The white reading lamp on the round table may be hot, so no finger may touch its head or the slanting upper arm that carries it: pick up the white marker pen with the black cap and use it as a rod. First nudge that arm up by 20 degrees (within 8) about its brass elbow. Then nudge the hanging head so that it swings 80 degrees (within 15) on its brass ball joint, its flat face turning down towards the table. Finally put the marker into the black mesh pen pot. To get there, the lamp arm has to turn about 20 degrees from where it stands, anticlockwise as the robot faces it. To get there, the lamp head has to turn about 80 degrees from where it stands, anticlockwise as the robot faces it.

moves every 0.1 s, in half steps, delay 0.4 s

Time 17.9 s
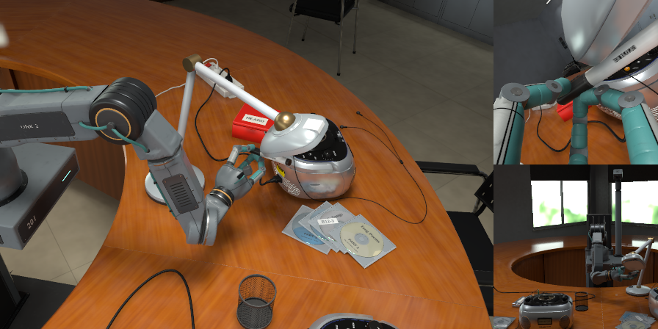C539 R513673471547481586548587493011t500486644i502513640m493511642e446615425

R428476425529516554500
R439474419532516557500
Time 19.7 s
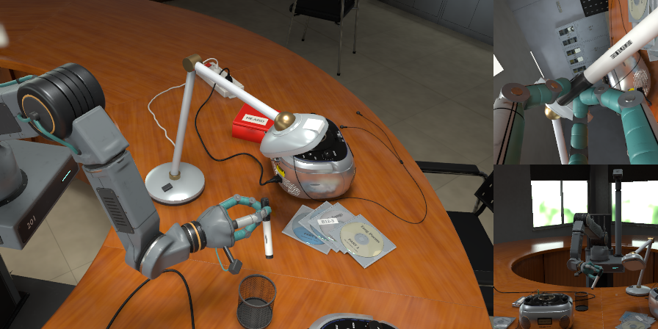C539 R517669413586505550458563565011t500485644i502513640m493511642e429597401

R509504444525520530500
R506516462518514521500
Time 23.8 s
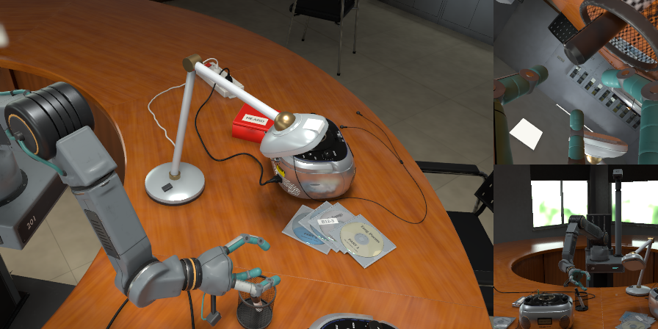C539 R517683390590527534460518590067t500457647i534522646m465522646e426601393

R430414475m499500500
R437432477
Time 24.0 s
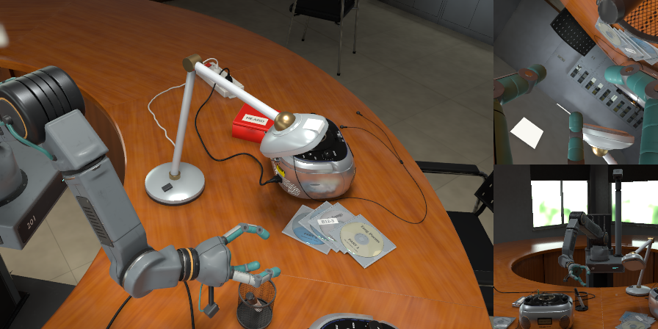C539 R516675390590527534460518590072t500456647i537522646m463522646e424595394

R449448481
R468468488i501500500
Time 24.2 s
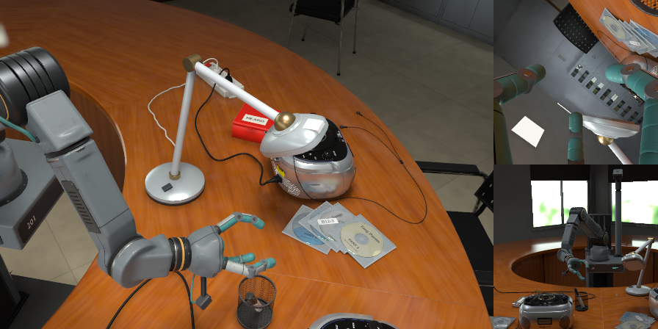C539 R512666388590527534461518590073t500455647i538523647m461522647e419588395

R483482493
hold
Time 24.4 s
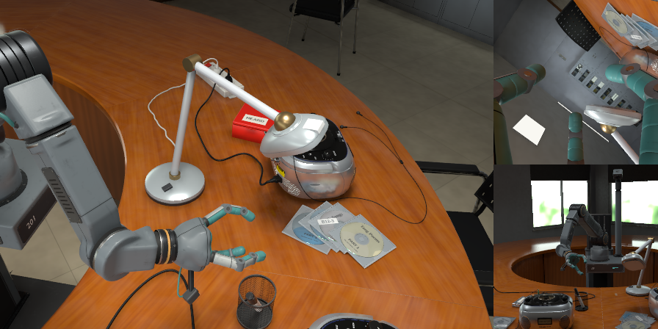C539 R506660386590527534461518590073t500455647i538523647m461522646e413582396

hold
hold
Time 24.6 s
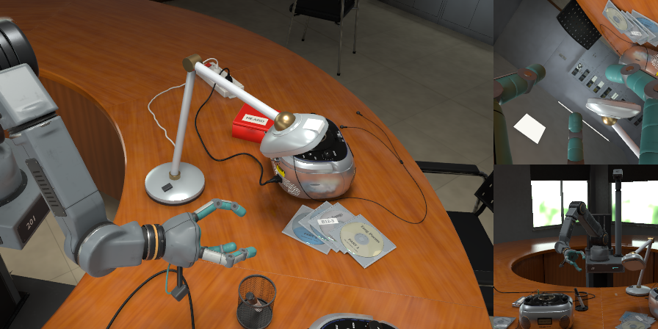C539 R502656385590527534461518590074t500455647i538523647m461522646e409578396

hold
hold
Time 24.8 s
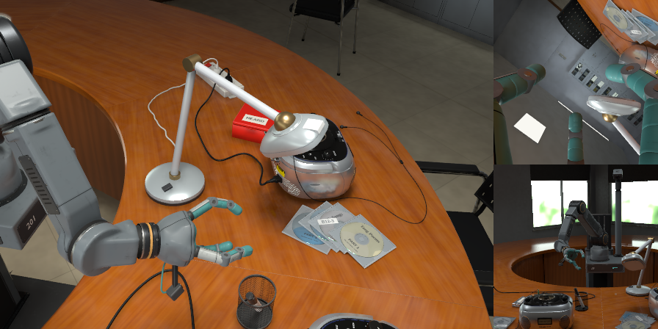C539 R501655384590527534460518590074t500455647i539522647m461522646e408577396

hold
hold
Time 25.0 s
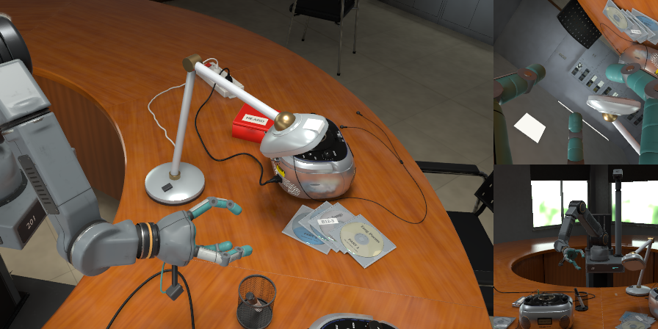C539 R501655384590527534460518590074t500455647i539522647m461522646e407577396

hold
hold
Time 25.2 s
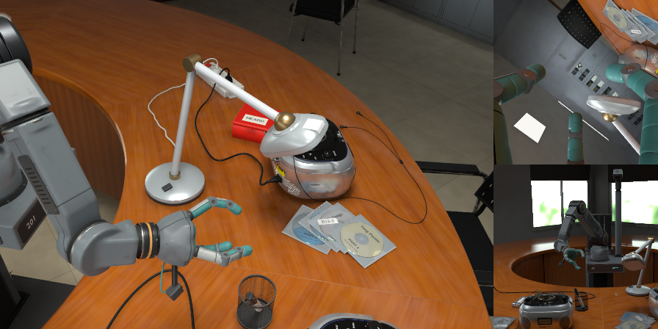C539 R501655384590527534460518590074t500455647i539522647m461522646e407577396

hold
hold
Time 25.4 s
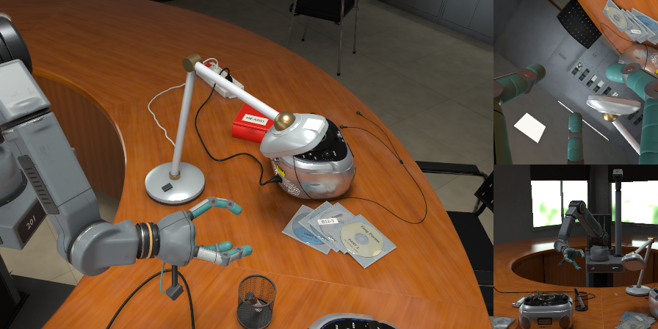C539 R501655384590527534460518590074t500455647i539522647m461522646e407577396

hold
hold
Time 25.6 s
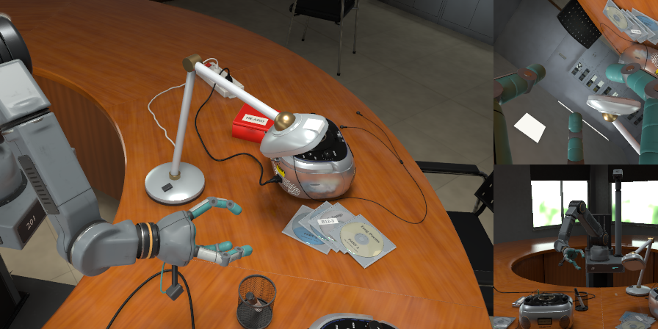C539 R501655384590527534460518590074t500455647i539522647m461522646e407577396

done
